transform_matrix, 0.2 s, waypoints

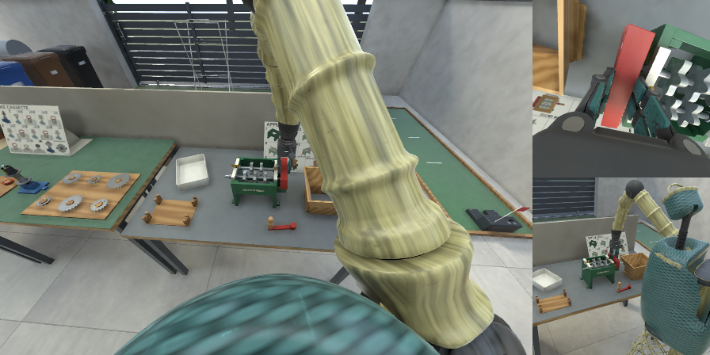R 699 -316 206, -1 1 -100, 39 92 1, 31. Base. Head -19 46. Camera 127 -26 791, 66 -23 -72, -32 -95 0
matrix: -0.920 0.392 -0.006 0.699 0.392 0.920 0.013 -0.316 0.010 0.009 -1.000 0.206; gripper: 0.031
base: 0.000 0.000 0.000
head: -0.331 0.799

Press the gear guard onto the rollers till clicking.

matrix: -0.920 0.393 -0.004 0.699 0.393 0.920 0.013 -0.315 0.009 0.010 -1.000 0.195; gripper: 0.000
